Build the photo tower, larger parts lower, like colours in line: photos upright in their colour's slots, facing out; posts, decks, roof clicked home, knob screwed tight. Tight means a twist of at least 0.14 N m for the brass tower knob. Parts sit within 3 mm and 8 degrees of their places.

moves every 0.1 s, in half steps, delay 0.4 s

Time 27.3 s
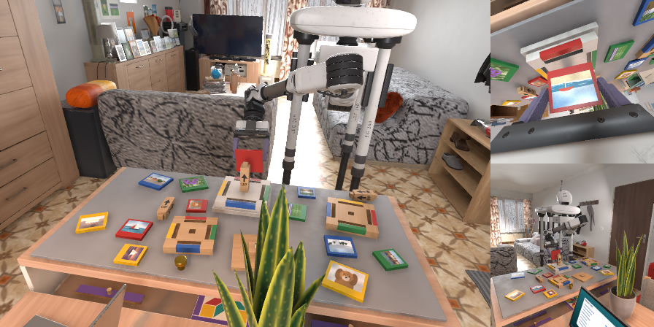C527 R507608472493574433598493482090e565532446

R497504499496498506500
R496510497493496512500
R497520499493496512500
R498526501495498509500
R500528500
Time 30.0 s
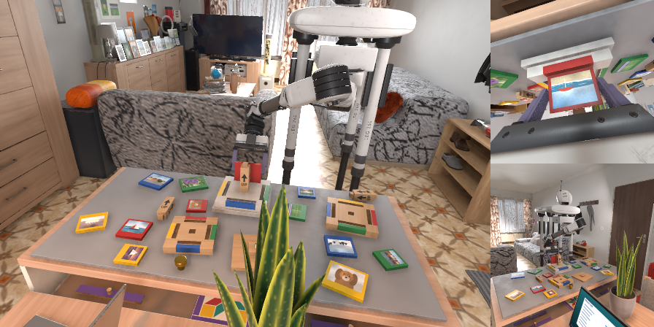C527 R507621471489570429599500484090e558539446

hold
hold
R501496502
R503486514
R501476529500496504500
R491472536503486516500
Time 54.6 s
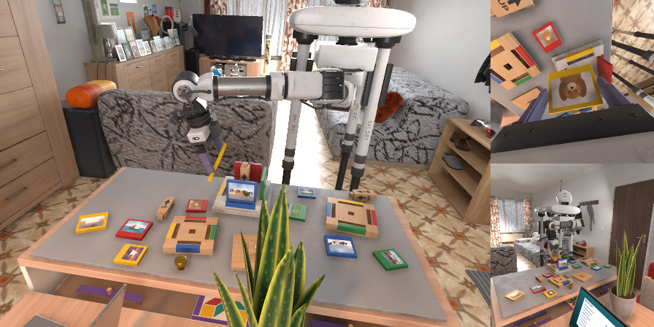C527 R482597447533594513521480596091e552541448

R504536503e487510506
R500518500
hold
R499500498
hold
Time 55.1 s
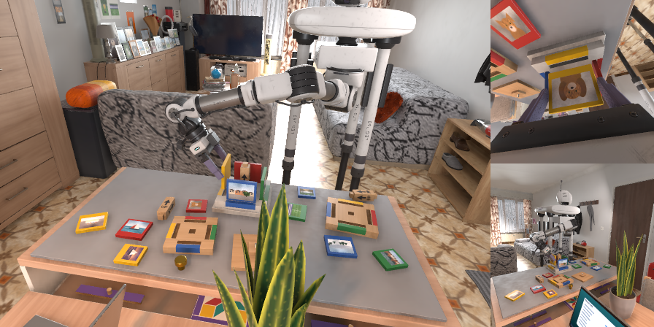C527 R487612459560580491516500599091e539542456

R500500500
hold
R500500500
R502502499
R502506499
R500510500
R500510500
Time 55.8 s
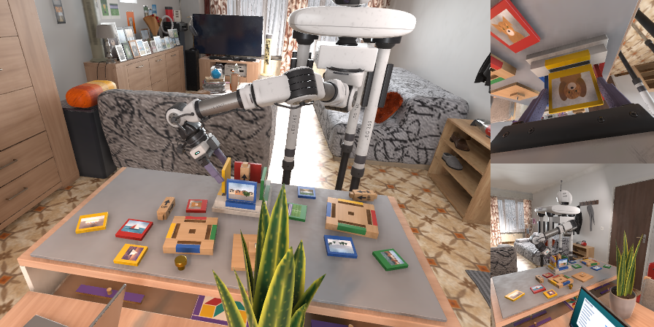C527 R487615459560580491516500599091e539543456

R500510500
R500512500
R500514500
R501514502
R501512502
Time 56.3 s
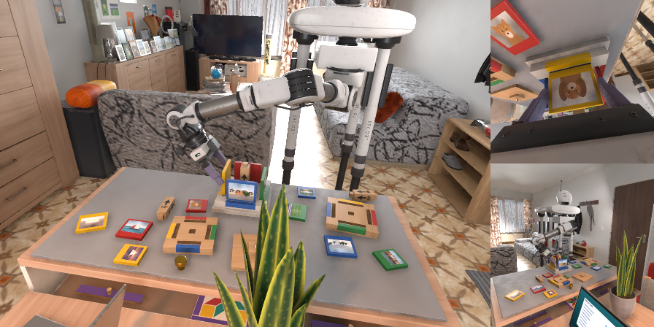C527 R488617459560580491516500599091e539544455

R500508500
hold
hold
hold
R500500500500500500512
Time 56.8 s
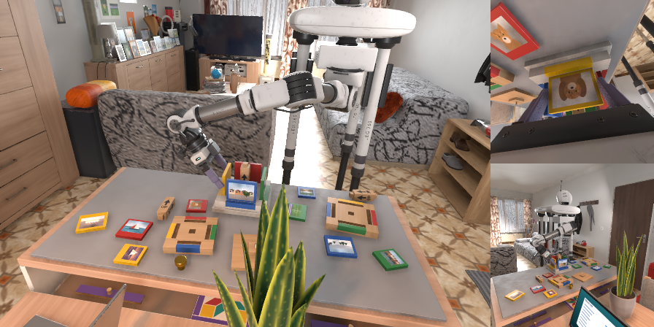C527 R488620459560580491516500599091e538546455

hold
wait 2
R492494502
R478482504
R462474503493494508500
R452474497478482519500
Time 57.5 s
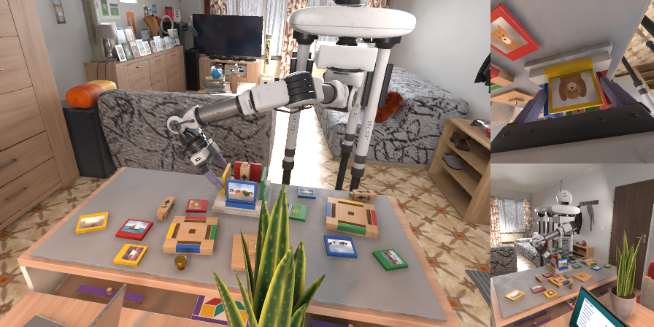C527 R488620459560580491516500599103e538546455

R447482488464470531500
R447494479458460541500
R448502476456454546460
R449504473455452549460
R448504472457452550460e513490494
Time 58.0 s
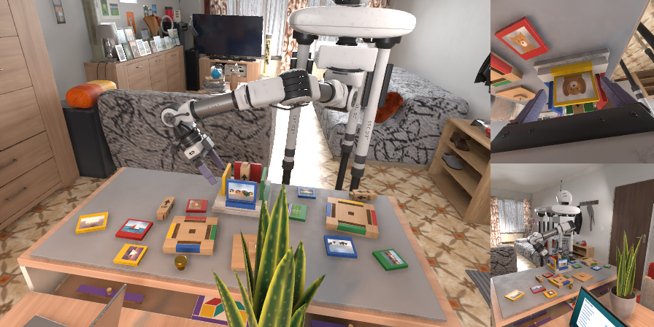C527 R481616460555583489510507599103e535544458

R448502472460452551500e512498492
R448502472462452550500e508512489
R448498470463452551460e498508496
R448498470463452551469
R445496469464454553500
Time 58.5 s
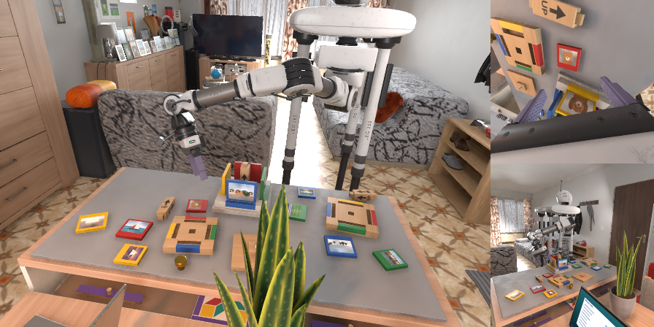C527 R467615454528592471461538584102e537538459

R445496469466456554500
R449498469469458555500
R459508475475464550500
R472524483483472539500
R482534491492482524500
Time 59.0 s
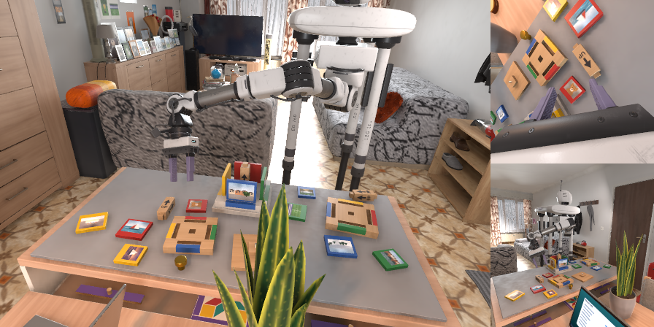C527 R453615446503586448415530544062e536539459

R494536496496492511500
R500526500
R501512502500500500500
R500502500
hold
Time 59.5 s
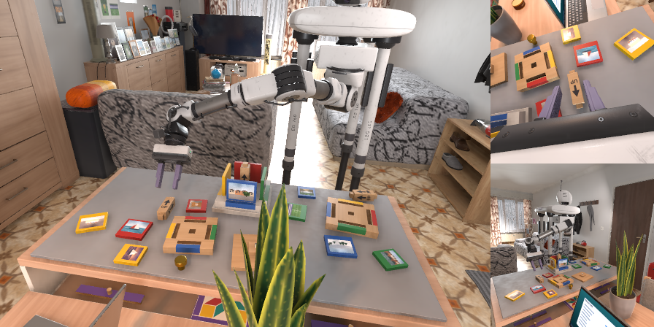C527 R444619440491573433401500513042e531543462

hold
R500514500
R500528500
R501542502
R500544500
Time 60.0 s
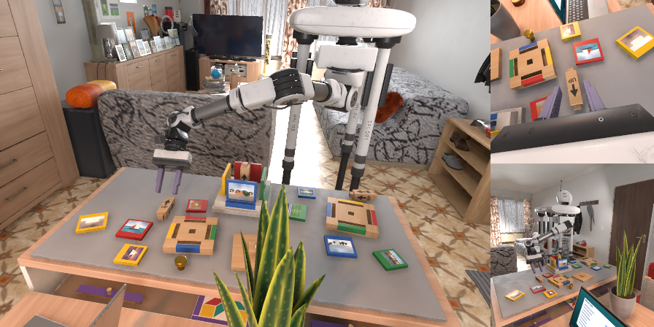C527 R444622440491573432401499512042e531545462

R500540500
R500530500
R501522502
R501514502502500499460
R500506500502500499460
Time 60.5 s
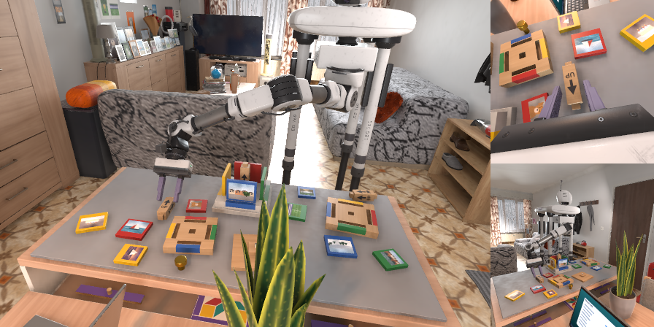C527 R444631440491573432401499512042e529550462

R499502498500500500460
hold
R500500500500500500466
hold
R500496500
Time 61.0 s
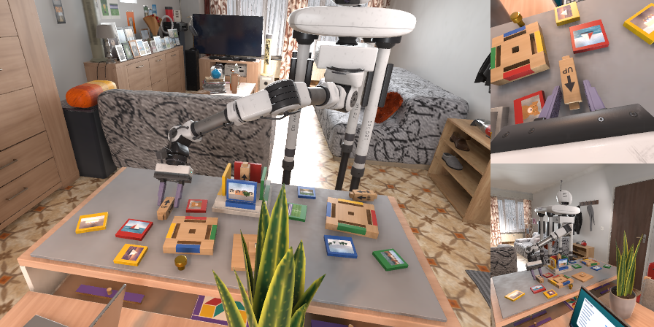C527 R444635440491574433401499512041e528553462

R500482500
R504462498
R523448487509496505500
R545444474517492512500
R571446459524486517500e595442445
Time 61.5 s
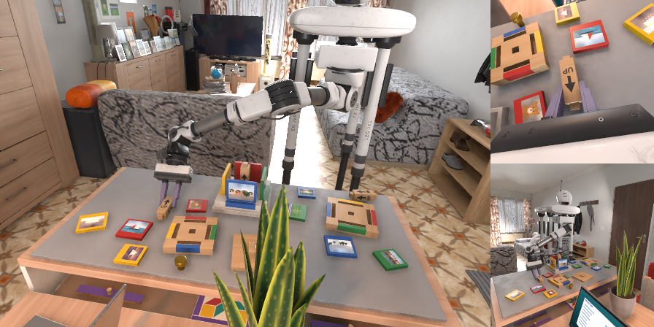C527 R443635440491573433401499512027e528553462

R590452456528482522500
R602462459528480522500e635474434
R609468463528478522500e644494439
R612474465530476521500e642498453
R615474471530474521500
